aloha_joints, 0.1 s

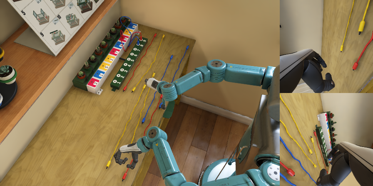R joints 89 4 -80 64 18 -103 43, 662 -138 922, -1 -66 -75, 99 -11 9, 23, tips 17 20 106, 17 73 107, 7 43 74. L joints 99 42 -96 93 33 -91 41, 628 356 921, -2 71 -71, -100 -3 0, 11, tips 17 -28 106, 18 -65 108, 7 -44 74. Torso joints 224. Base. Camera 407 686 2035, 23 -53 -81, -92 -40 0
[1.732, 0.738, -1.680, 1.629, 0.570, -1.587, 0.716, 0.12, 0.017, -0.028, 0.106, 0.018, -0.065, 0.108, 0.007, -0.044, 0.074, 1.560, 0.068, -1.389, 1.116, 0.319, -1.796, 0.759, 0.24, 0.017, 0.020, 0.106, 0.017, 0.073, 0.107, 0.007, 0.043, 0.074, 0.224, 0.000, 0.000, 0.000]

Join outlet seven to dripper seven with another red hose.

[1.644, 0.729, -1.699, 1.592, 0.501, -1.529, 0.771, 0.12, 0.017, -0.028, 0.106, 0.017, -0.065, 0.107, 0.007, -0.044, 0.074, 1.474, 0.123, -1.426, 1.219, 0.294, -1.801, 0.769, 0.19, 0.017, 0.023, 0.106, 0.017, 0.068, 0.108, 0.007, 0.043, 0.075, 0.224, 0.000, 0.000, 0.000]
